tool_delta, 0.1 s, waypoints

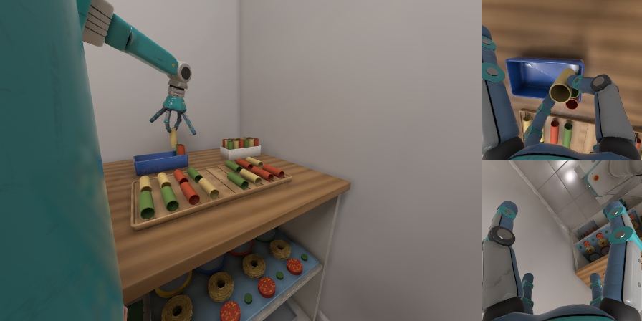R 400 -129 7, 0 100 0, -64 0 77, 126, tips 0 -73 123, 72 0 123, 0 72 123, -72 0 123. L -278 71 662, -25 97 4, 17 0 99, 24, tips 0 19 123, 93 0 111, 0 -19 123, -94 0 111. Base. Head 50 17. Camera 218, 0 30 96, 100 0 0

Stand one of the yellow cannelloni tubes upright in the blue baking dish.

R500500500t500500500i500500500m500500500 L482505546499499501499t500500500i500500500m500501500r500500500 B500500500 E499500
